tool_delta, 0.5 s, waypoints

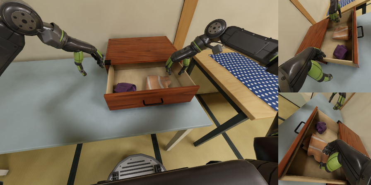R 191 330 426, 0 100 -1, -99 0 11, 36, tips 15 22 124, 21 72 125, 4 73 125, -12 73 121, -28 75 109. L -198 257 359, 0 100 0, -70 0 -71, 66, tips 15 -6 125, 21 -87 126, 4 -87 125, -13 -87 122, -28 -90 109. Base. Head -8 49. Camera 465, 0 76 65, 100 0 0

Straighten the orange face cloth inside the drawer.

R480511562494499500499t500500500i500500500m500500499r500500500l500500500 L500500500500500500501t500500500i500500500m500500500r500500500l500500500 B500500500
